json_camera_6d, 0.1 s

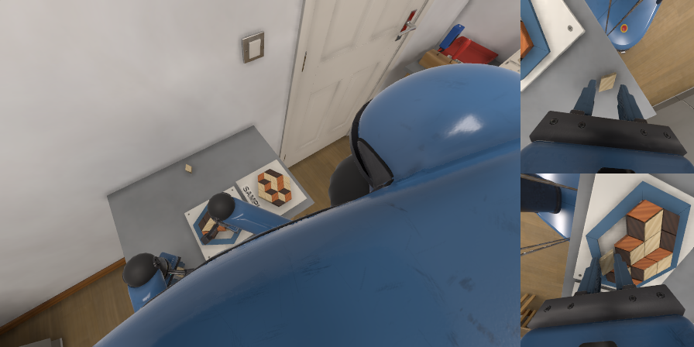R -106 195 744, 0 47 88, -89 -41 22, 26. L -284 335 681, 0 46 89, -25 86 -45, 40. Base. Camera 809, 0 -46 -89
{"right": {"position": [-0.106, 0.195, 0.744], "rotation": [-0.464, 0.783, -0.415, -0.886, -0.410, 0.217], "gripper": 0.026}, "left": {"position": [-0.284, 0.335, 0.681], "rotation": [0.967, 0.224, -0.121, -0.255, 0.858, -0.446], "gripper": 0.040}, "base": [0.000, 0.000, 0.000]}

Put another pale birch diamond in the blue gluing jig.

{"right": {"position": [-0.106, 0.196, 0.745], "rotation": [-0.463, 0.783, -0.415, -0.886, -0.410, 0.217], "gripper": 0.023}, "left": {"position": [-0.284, 0.336, 0.683], "rotation": [0.966, 0.230, -0.119, -0.259, 0.856, -0.447], "gripper": 0.040}, "base": [0.000, 0.000, 0.000]}
